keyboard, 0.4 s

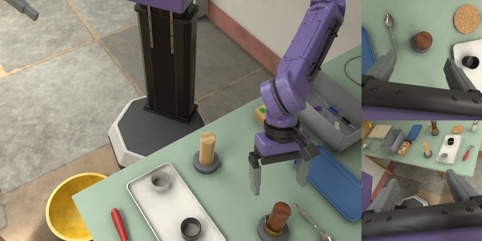R -299 463 722, 75 57 -32, -47 12 -88, 94. L 208 701 390, 8 92 -38, -98 0 -20, 94. Camera 857, 0 78 63, 100 0 0

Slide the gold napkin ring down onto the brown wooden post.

L> a1 r15 w7
